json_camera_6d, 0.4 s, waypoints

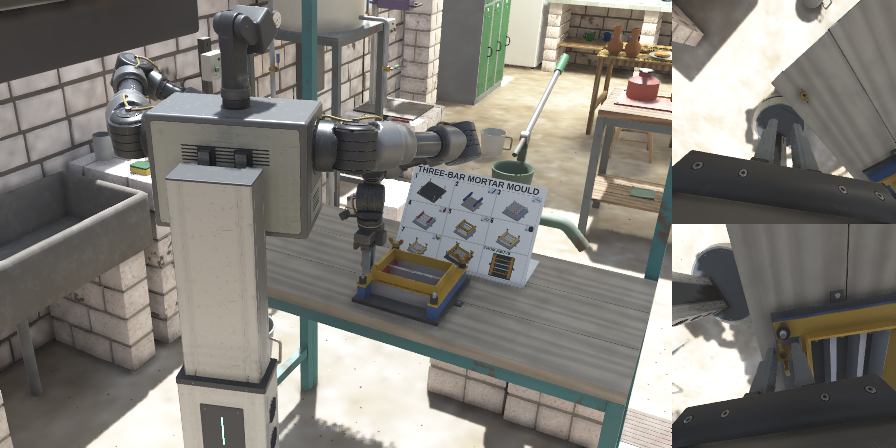R 89 117 1970, -1 90 43, 42 -39 82, 21. L -357 -52 2082, -1 90 43, 99 -5 13, 20. Base. Camera 1933, 1 -90 -43
{"right": {"position": [0.089, 0.117, 1.970], "rotation": [-0.910, -0.187, 0.371, 0.416, -0.390, 0.822], "gripper": 0.021}, "left": {"position": [-0.357, -0.052, 2.082], "rotation": [-0.138, -0.432, 0.891, 0.990, -0.050, 0.130], "gripper": 0.020}, "base": [0.000, 0.000, 0.000]}

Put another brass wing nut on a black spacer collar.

{"right": {"position": [0.076, 0.116, 1.979], "rotation": [-0.966, -0.123, 0.228, 0.258, -0.416, 0.872], "gripper": 0.000}, "left": {"position": [-0.357, -0.052, 2.082], "rotation": [-0.138, -0.432, 0.891, 0.990, -0.050, 0.130], "gripper": 0.020}, "base": [0.000, 0.000, 0.000]}
